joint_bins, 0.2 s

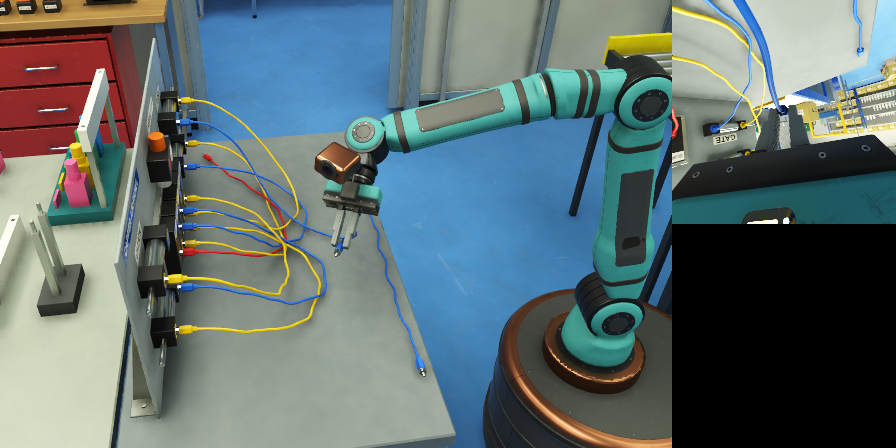R joints -7 4 102 59 66 -93, 722 258 990, 16 80 -57, -98 20 1, 14. Camera 617 1256 1803, 9 -79 -61, -99 -11 0

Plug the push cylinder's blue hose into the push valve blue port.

132 128 125 127 108 146 0
